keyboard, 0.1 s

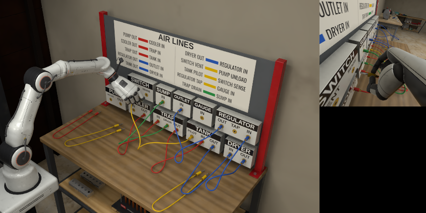R -125 1036 1726, 30 90 32, 72 0 -69, 0, tips 24 51 154, 27 79 156, 9 64 89, -15 61 79, -31 59 72. Base. Camera 1251, 0 53 85, 100 0 0

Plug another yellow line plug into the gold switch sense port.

> d1 f1 w1
